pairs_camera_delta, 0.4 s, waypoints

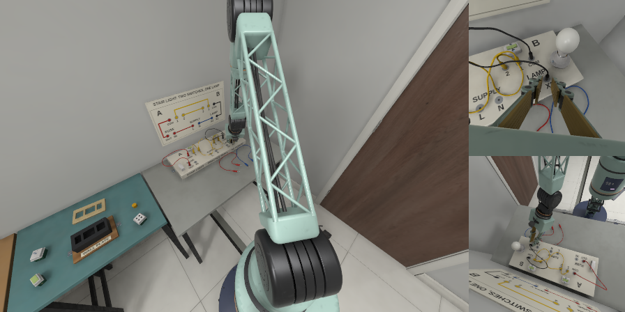R -19 -117 1205, -10 22 97, 99 -9 12, 26. Base. Camera 1631, 0 -72 -69

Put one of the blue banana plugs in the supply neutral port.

position x=+28 y=+14 z=-75 rotation rx=-25.7 ry=+1.3 rz=-10.4 | base forward=+0 left=+0 turn_left=+0.0
